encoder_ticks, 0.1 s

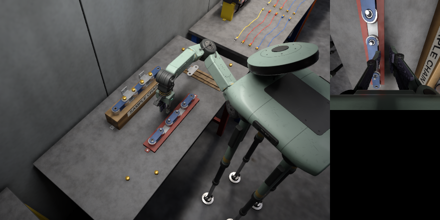R joints 11 107 -69 117 -66 100 4, 470 306 111, 0 0 -100, 95 30 0, 22. Torso joints 597. Base. Camera -203 782 1259, 47 -33 -81, -58 -82 0
2177,3263,1260,3383,1302,3182,2090,22,597,0,0,2048

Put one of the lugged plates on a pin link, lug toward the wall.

2273,3243,1279,3405,1301,3203,2019,22,597,0,0,2048
